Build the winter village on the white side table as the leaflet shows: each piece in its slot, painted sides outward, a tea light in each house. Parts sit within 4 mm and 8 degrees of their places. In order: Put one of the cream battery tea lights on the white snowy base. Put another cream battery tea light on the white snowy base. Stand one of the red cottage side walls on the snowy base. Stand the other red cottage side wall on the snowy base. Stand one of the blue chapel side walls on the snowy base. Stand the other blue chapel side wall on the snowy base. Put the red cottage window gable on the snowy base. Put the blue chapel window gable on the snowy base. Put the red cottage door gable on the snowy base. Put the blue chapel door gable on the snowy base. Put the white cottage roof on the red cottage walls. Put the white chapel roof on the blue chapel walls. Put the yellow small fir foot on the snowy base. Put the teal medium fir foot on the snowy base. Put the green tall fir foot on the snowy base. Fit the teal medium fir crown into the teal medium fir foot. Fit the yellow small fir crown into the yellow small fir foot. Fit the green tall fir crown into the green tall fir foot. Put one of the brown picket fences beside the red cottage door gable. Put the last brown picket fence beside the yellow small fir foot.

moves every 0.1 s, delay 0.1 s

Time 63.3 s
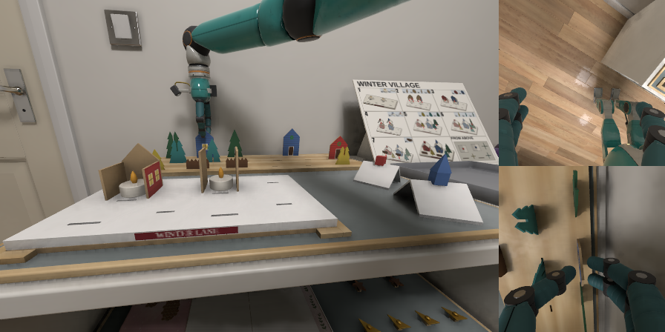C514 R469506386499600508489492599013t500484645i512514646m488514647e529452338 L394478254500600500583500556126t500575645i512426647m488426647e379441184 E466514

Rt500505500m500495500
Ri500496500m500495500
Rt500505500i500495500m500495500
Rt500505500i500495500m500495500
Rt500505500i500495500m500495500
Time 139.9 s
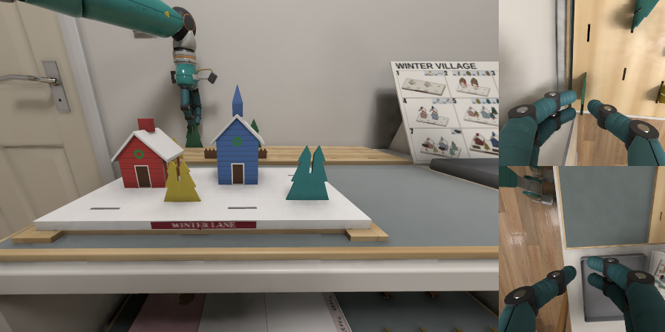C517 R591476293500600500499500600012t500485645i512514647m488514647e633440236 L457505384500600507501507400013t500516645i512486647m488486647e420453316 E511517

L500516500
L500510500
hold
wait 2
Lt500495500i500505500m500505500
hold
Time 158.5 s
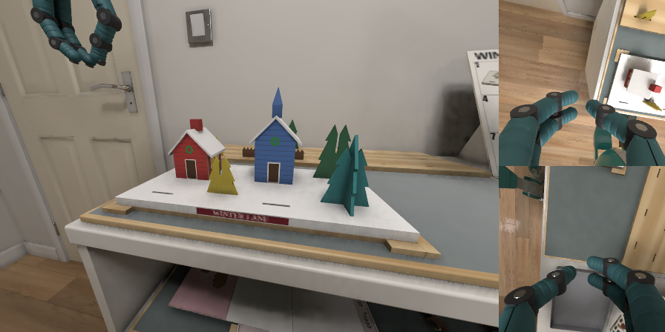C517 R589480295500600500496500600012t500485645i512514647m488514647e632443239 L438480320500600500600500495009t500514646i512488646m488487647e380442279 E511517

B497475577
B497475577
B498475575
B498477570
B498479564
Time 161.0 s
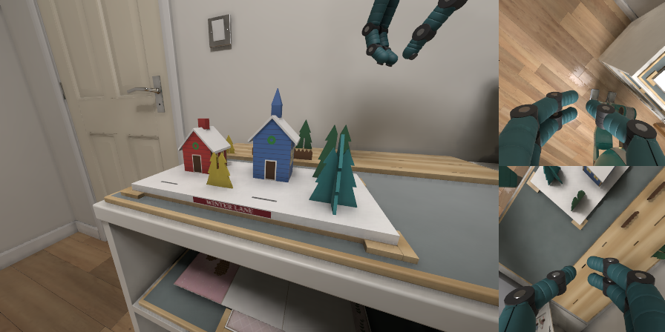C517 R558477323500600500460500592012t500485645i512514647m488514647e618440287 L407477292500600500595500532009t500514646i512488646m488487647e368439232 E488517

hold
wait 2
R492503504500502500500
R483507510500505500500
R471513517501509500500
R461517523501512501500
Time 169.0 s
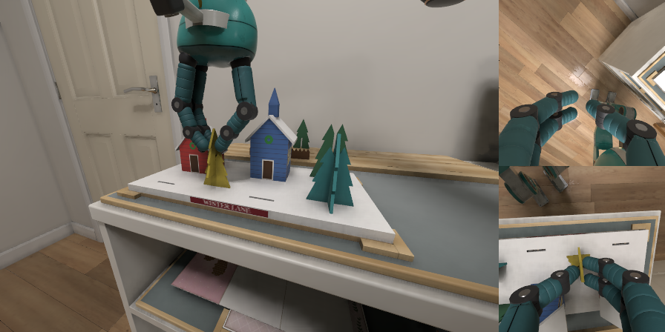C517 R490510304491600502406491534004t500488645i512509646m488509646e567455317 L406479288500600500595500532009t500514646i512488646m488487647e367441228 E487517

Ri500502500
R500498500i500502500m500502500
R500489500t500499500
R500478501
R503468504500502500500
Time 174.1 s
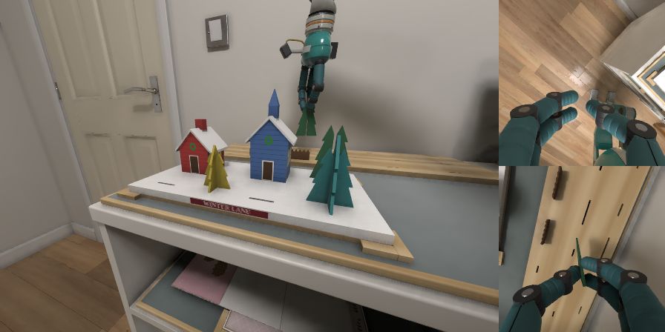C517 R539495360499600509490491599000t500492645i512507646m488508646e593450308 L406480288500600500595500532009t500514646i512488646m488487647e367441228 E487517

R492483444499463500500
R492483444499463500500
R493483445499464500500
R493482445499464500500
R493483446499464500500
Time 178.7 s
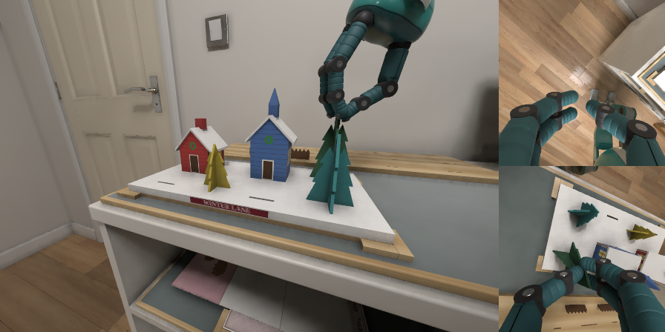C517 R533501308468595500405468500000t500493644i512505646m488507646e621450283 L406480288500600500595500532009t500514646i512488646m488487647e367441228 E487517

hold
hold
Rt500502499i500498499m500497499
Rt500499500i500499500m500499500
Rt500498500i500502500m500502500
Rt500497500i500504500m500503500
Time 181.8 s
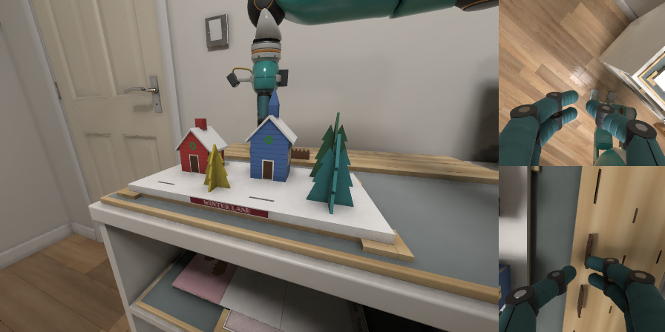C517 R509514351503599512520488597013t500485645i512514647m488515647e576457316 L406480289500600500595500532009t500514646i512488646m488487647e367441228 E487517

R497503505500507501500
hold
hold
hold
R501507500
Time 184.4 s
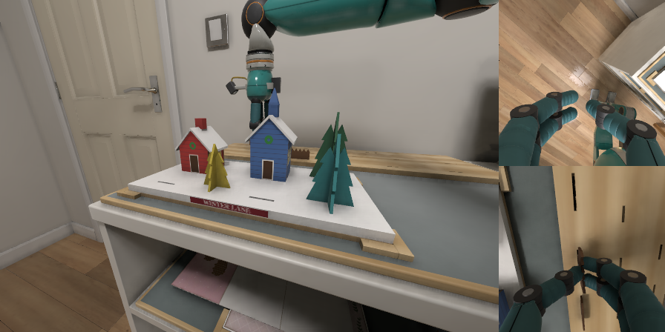C517 R508514355503599510533489594000t500494644i512507646m488507646e572458317 L406479288500600500595500532009t500514646i512488646m488487647e367441228 E487517

R485462480e489479498
R475470467
R467478457
R461484450
R458489446
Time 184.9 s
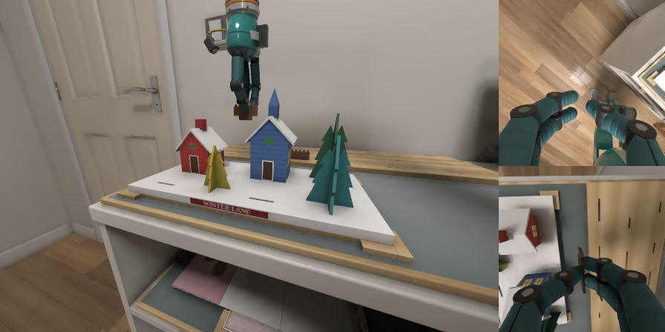C517 R497496341503599511533489594000t500494644i512507646m488507647e566448316 L406480288500600500595500532009t500514646i512488646m488487647e367441228 E487517

R458492446e462487497
R460496447
R465508454499501500500
R472520463
R482529477
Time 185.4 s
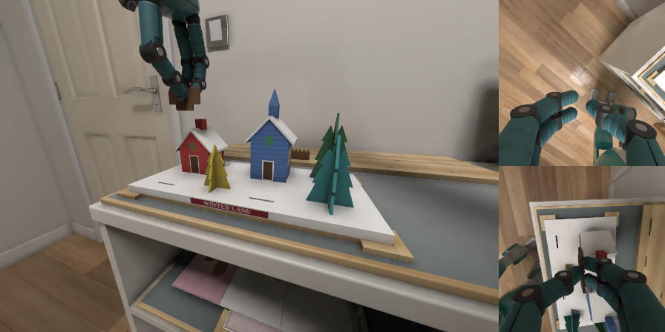C517 R475494313504599511534488593000t500494644i512507646m488507647e546443314 L406480288500600500595500532009t500514646i512488646m488487647e367441228 E487517

R491534489
R497534496
R499531499t500524485m500475486
R500527499e499510502
R500522500e501509502
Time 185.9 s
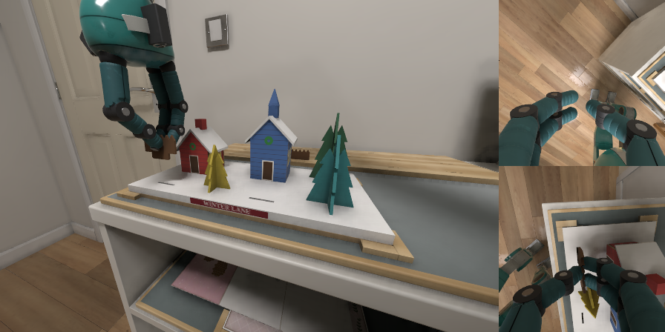C517 R470511306504599510534489593000t500494644i512507646m488507647e540452315 L406480288500600500595500532009t500514646i512488646m488487647e367441228 E487517

R500512500
hold
hold
hold
R501501501502500499500
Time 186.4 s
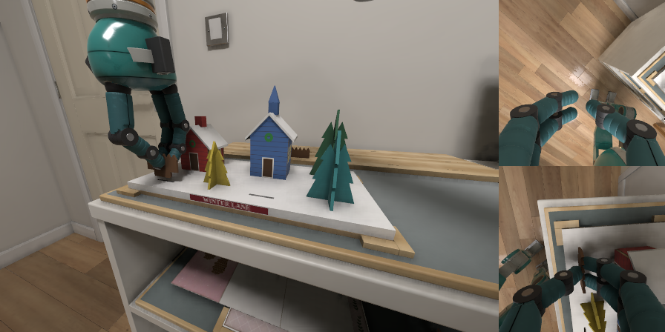C517 R470516306504599510534489593000t500494644i512507646m488507647e540454316 L406479289500600500595500533009t500514646i512488646m488487647e367441228 E487517

R501501501504500498500
R500501499504500498500
R500501499503500499500
R501503500
R501505500
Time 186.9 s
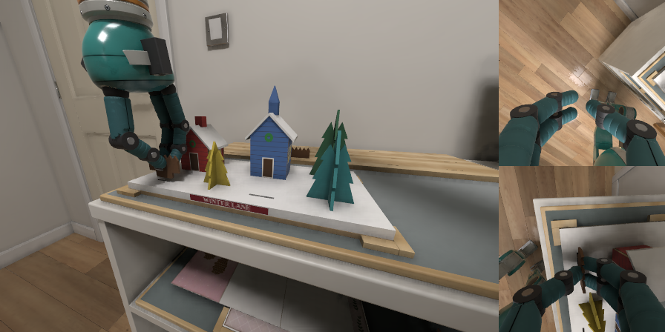C517 R470517307506599516534483593000t500494644i512507646m488507647e538453316 L406479289500600500595500532009t500514646i512488646m488487647e367441228 E487517

R500506500
R499505499
R500506500t500524486i500476486m500475485
R500508500
R500508500
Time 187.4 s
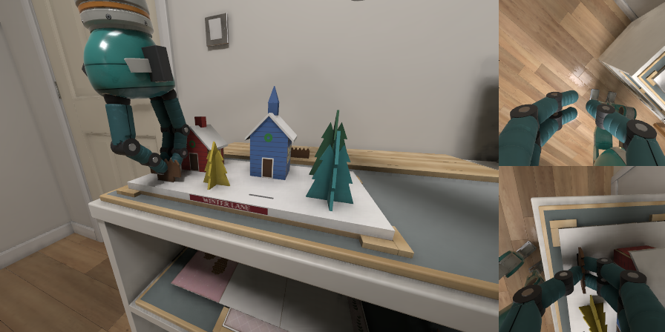C517 R470518307506598516534483592000t500494644i512507646m488507647e538454316 L406479289500600500595500532009t500514646i512488646m488487647e367441228 E487517

hold
hold
R500503500
R500498500
R500494500
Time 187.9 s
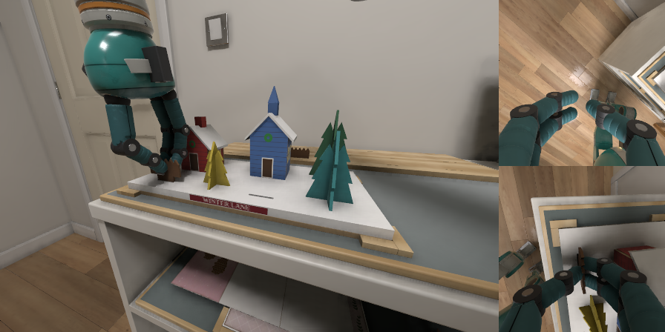C517 R470518307506598516534483593000t500494644i512507646m488507646e538454316 L406479289500600500595500532009t500514646i512488646m488487647e367441228 E487517

R500492500
hold
R500501500
hold
hold
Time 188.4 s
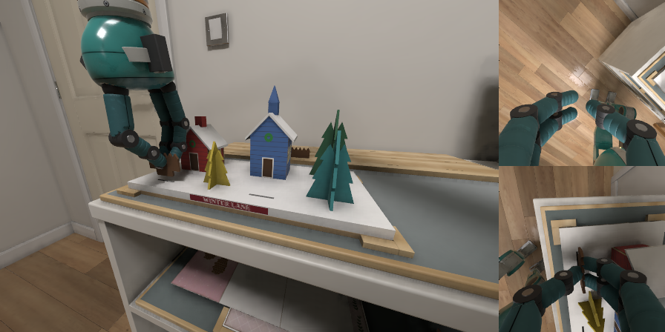C517 R470516307506599516534483593000t500493644i512507646m488507646e538453316 L406479289500600500595500532009t500514646i512488646m488487647e367441228 E487517

hold
R500501500
R499502499
R499504499499499500500
R500504500
R500505500t500523486
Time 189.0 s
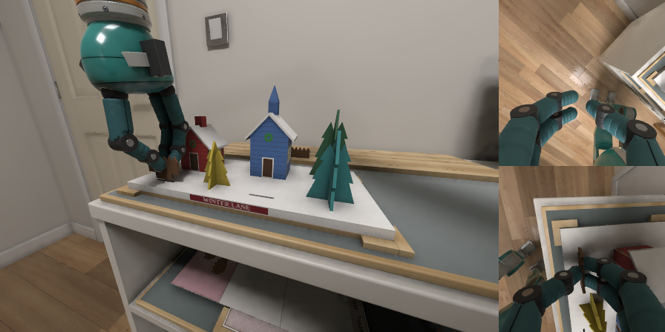C517 R470517306506599515533483593000t500493644i512507646m488507646e538454316 L406479289500600500595500532009t500514646i512488646m488487647e367441228 E487517

R500505500
R500505500
R500505500
hold
hold
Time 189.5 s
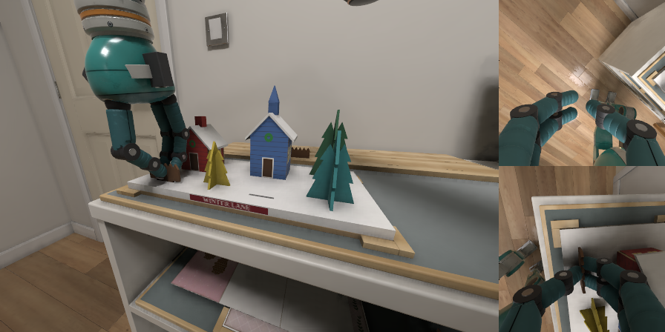C517 R470520306506599515533484593000t500493644i512507646m488507646e538455316 L406479289500600500595500532009t500514646i512488646m488487647e367441228 E487517

hold
R500501500t500512494i500487494m500486493
Rt500499500i500499500m500499500
Rt500499500i500501500m500501500
Rt500498500i500503500m500503500
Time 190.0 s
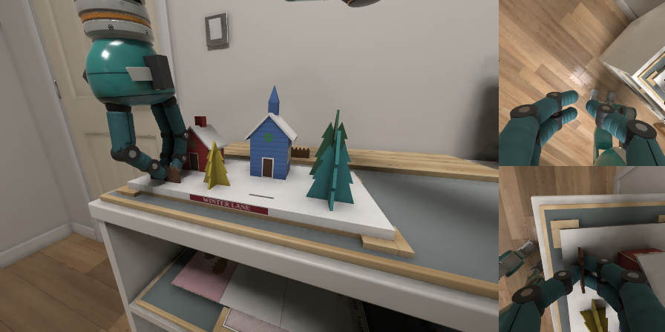C517 R470520306506599515533484593000t500492644i512508647m488508647e538455316 L406479289500600500595500532009t500514646i512488646m488487647e367441228 E487517

Rt500498500m500503500
Ri500502500
Rt500498500i500501500m500501500
Rt500499500i500502500m500502500
R500494500t500498501
R500484500
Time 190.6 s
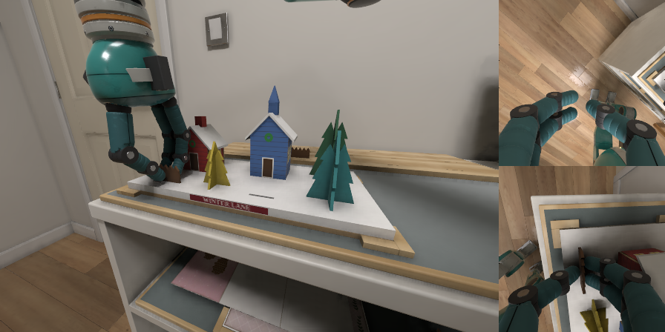C517 R470520306506599515533484593005t500489644i512511647m488511647e538455316 L406479289500600500595500532009t500514646i512488646m488487647e367441228 E487517

R501473501t500498501i500501500e503482498
R502465501
R508462505
R517463512
R529470521
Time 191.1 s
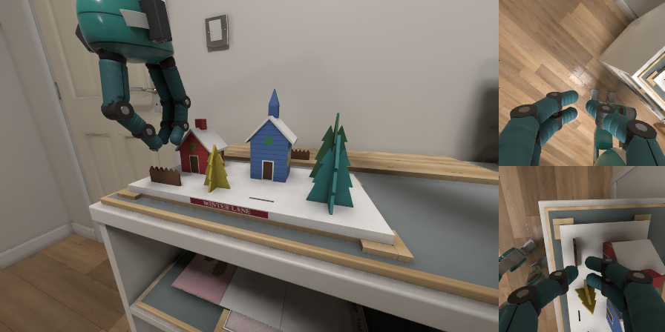C517 R472507307506599515533484593008t500487645i512512647m488512647e540448315 L406480288500600500595500532009t500514646i512488646m488487647e367441228 E487517

R542484529499500501500
R550497535e556501502
R554503538498500500500
R554506538
R555506538499500500500
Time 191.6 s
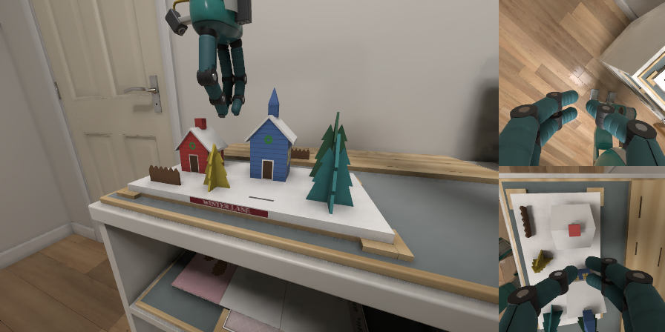C517 R495499323505599513533486593008t500487645i512512647m488512647e566446315 L406480288500600500595500532009t500514646i512488646m488487647e367441228 E487517

R555507538
R554508538499501500500e542506487
R548514533e533506488
R537523526499500500500
R524529517
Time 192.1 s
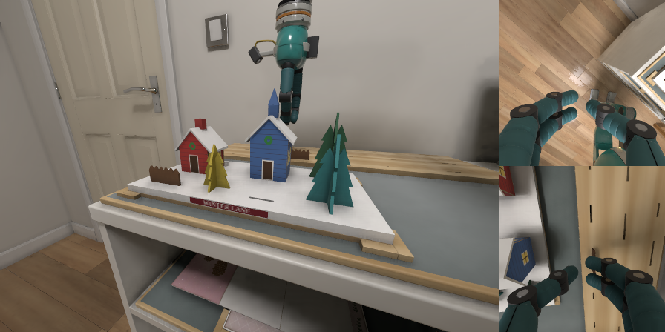C517 R524504342504599511534489593008t500487645i512512647m488512647e590451309 L406480288500600500595500532009t500514646i512488646m488487647e367441228 E487517

R511527508
R503519502
R500508500
hold
hold
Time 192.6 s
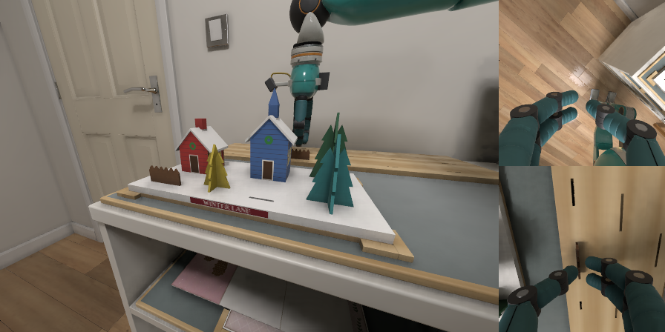C517 R530515347504599510534489594008t500487645i512512647m488512647e594456308 L406480288500600500595500532009t500514646i512488646m488487647e367441228 E487517

hold
R499507499t500497500i500502500m500502500
R498513499
R499516499t500498500
R500515500
R500510500
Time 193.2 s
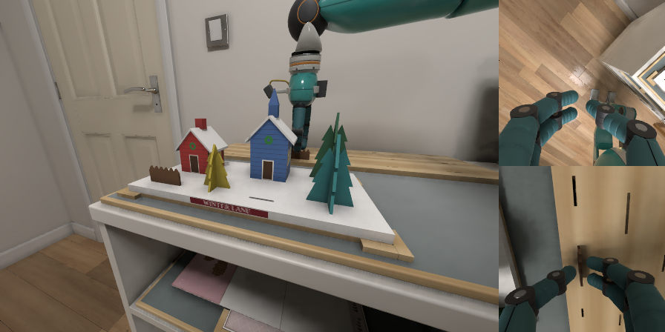C517 R530520346504599510534489594012t500484645i512514647m488514647e594458309 L406480288500600500595500532009t500514646i512488646m488487647e367441228 E487517

hold
hold
hold
Rt500505500i500495500m500494500
hold
Rt500505500i500495500m500494500
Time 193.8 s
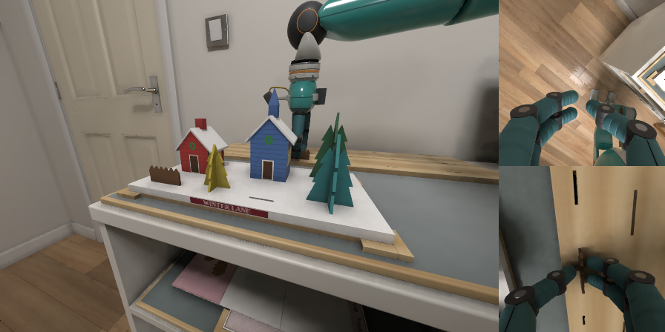C517 R530522346504599510534489594011t500485645i512514647m488513647e594459309 L406480288500600500595500532009t500514646i512488646m488487647e367441228 E487517

Rt500505500i500495500m500494499
Rt500505500i500495500m500495499
Rt500501500i500497500m500498500
Rt500510495i500492496m500491496
Rt500521488i500484491m500483491
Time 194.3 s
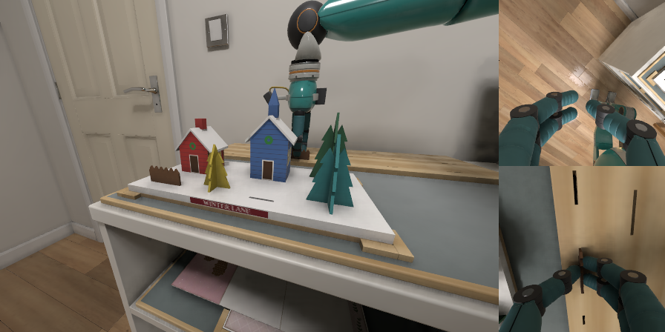C517 R530522346504599510534489594000t500491646i512508647m488508647e594459309 L406480288500600500595500532009t500514646i512488646m488487647e367441228 E487517

Rt500528481i500478487m500477486
Rt500527482m500478487
R500494500t500527483m500477488
R500484500
R500475500
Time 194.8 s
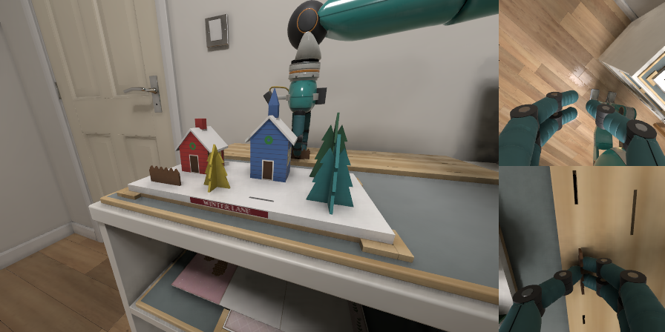C517 R530521346504599510534489594000t500493644i512506646m488506646e594459309 L406480288500600500595500532009t500514646i512488646m488487647e367441228 E487517

R500469500e500485497
R499466499e499482497
R498463497
R495462491
R492461482
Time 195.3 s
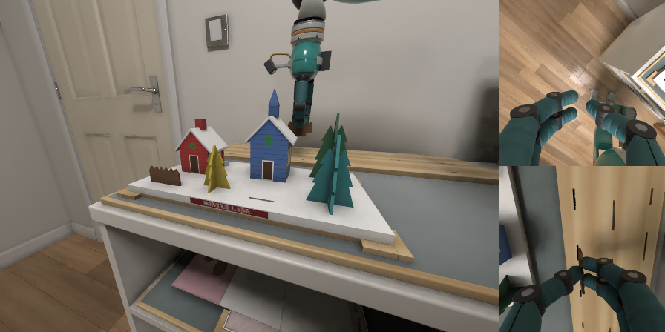C517 R529504346504599510534489594000t500493644i512506646m488506647e594451308 L406480288500600500595500533009t500514646i512488646m488487647e367441228 E487517

R485463470
R479469457
R475475448e487482500
R473479443e483481501
R472483441e478481502
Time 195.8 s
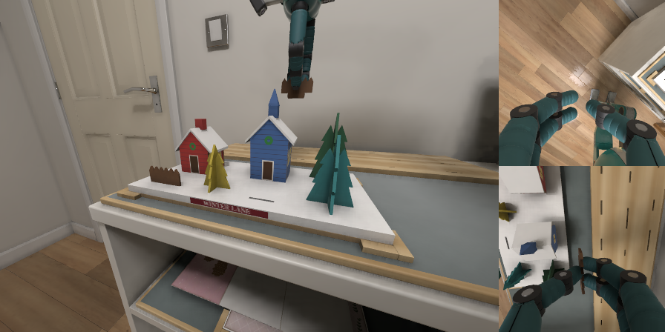C517 R521486327504599511533488593000t500493644i512506646m488506647e589442307 L406480288500600500595500532009t500514646i512488646m488487647e367441228 E487517

R472486441499500501500e473481502
R474496446t500526484i500478488m500476486
R479511456
R485525470
R492532484
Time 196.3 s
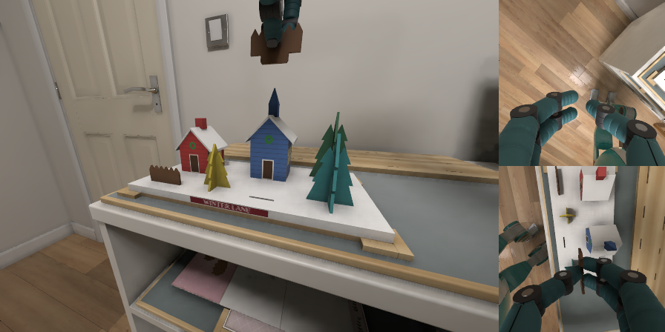C517 R507482298503599512533488593000t500493644i512506646m488506647e576434309 L406479288500600500595500532009t500514646i512488646m488487647e367441228 E487517

R497533494
R499531498499500500500
R500530499
R500529500
R500529500
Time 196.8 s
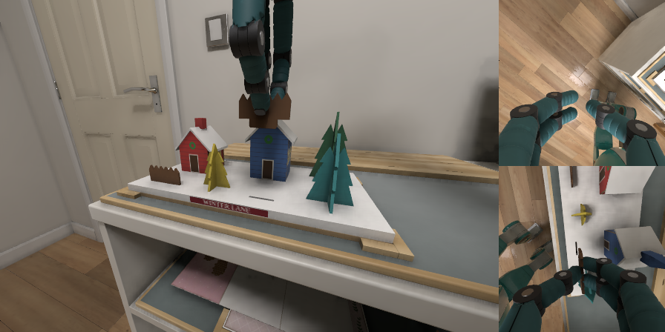C517 R504500294504599510534489594000t500493644i512506646m488506647e572441313 L406479288500600500595500532009t500514646i512488646m488487647e367441228 E487517

R500530500e497512504
R500528500e498512504
R500524500
R500518500
hold
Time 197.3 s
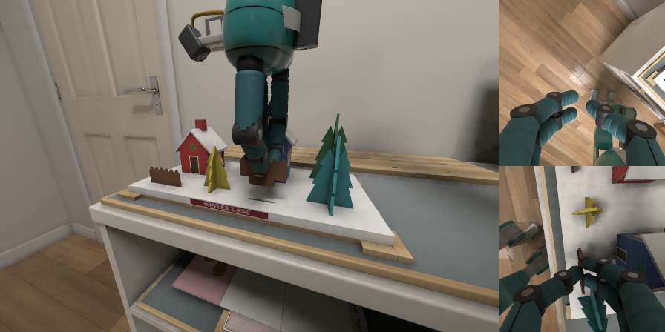C517 R504515294504599510534489594000t500493644i512506646m488506647e570449315 L406480288500600500595500532009t500514646i512488646m488487647e367441228 E487517

hold
hold
hold
R500501500501500499500
R500502500502500498500
R500504500501500498500
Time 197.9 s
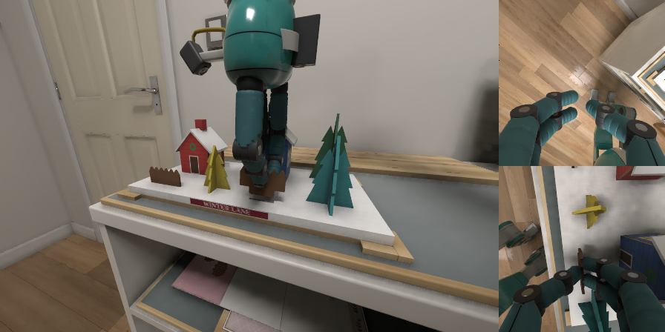C517 R504517294504599511534488593000t500493644i512506646m488506647e570451316 L406480288500600500595500532009t500514646i512488646m488487647e367441228 E487517

R500505500
R500506500
R500505500
R500505500
R500505500
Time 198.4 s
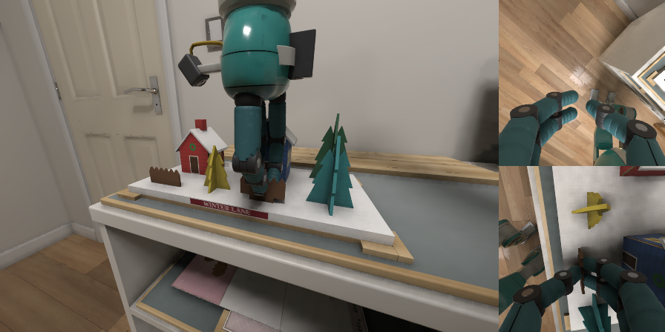C517 R504520294506599512533487593000t500493644i512506646m488506647e568452316 L406480288500600500595500532009t500514646i512488646m488487647e367441228 E487517

R500504500
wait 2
Rt500520489i500483492m500481490
Rt500507497i500494498m500493497
Rt500499500i500501500m500501500
Rt500498500i500502500m500502500
Rt500497500i500503500m500503500
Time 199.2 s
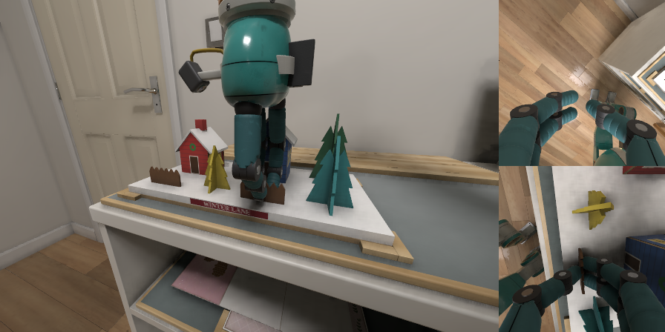C517 R504521294506599512533487593000t500492645i512507647m488507647e568453316 L406480288500600500595500532009t500514646i512488646m488487647e367441228 E487517

Rt500497500
Rm500502500
Rt500499500i500502500m500503500
R500498500
R500489500t500499501i500502500
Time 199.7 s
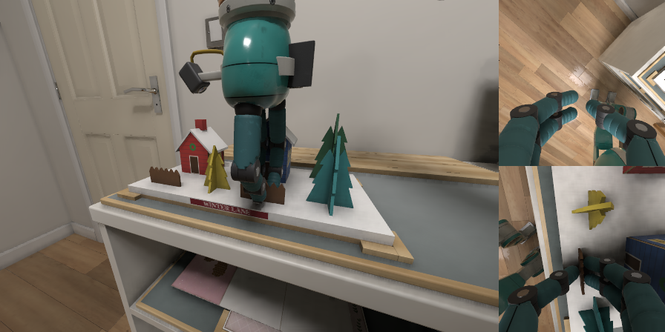C517 R504522294506599512533487593005t500488645i512510647m488511647e568453316 L406480288500600500595500532009t500514646i512488646m488487647e367441228 E487517

R500477500
R504466502
R511461506t500499500
R527462515498500501500
R543466523497500501500
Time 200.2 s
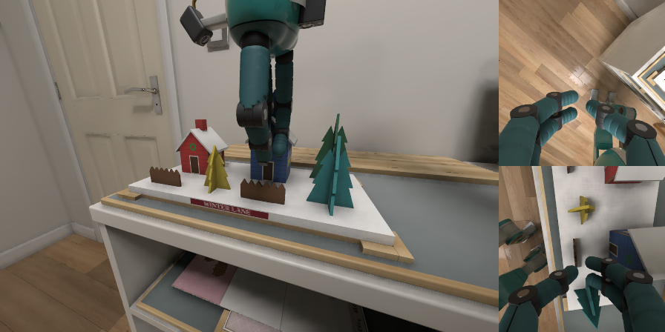C517 R508506296505599512533487594008t500487646i512512647m488512647e578444312 L406480288500600500595500532009t500514646i512488646m488487647e367441228 E487517

R553470528497500501500
R555472530496500502500e563497464
R556473530496500502500e556499461
R557473530497500501500e545499462
R555474530497500501500
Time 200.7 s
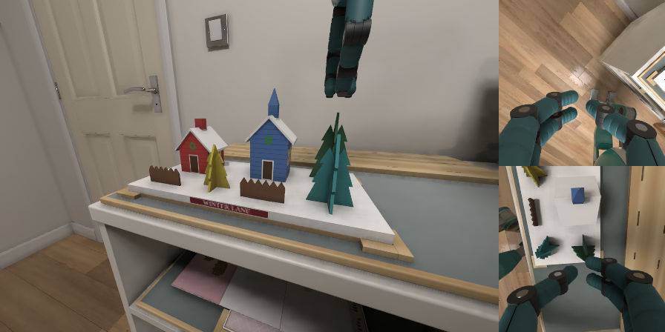C517 R534491309502600505534495594009t500486645i512512647m488512647e606443297 L406480288500600500595500532009t500514646i512488646m488487647e367441228 E487517

R550477527497500501500
R539482521
R525488514499500500500
R512494507
hold
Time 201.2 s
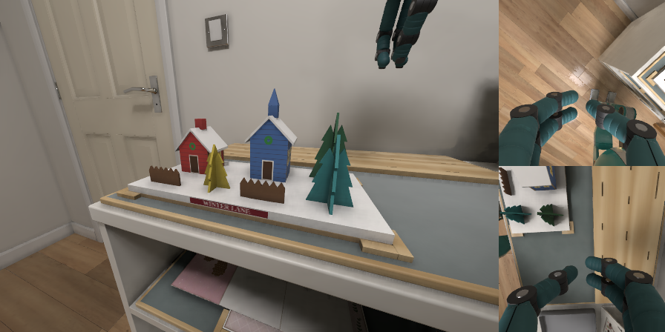C517 R557480321499600500534500594009t500486645i512512647m488512647e618443284 L406480288500600500595500532009t500514646i512488646m488487647e367441228 E487517

hold
hold
hold
hold
hold
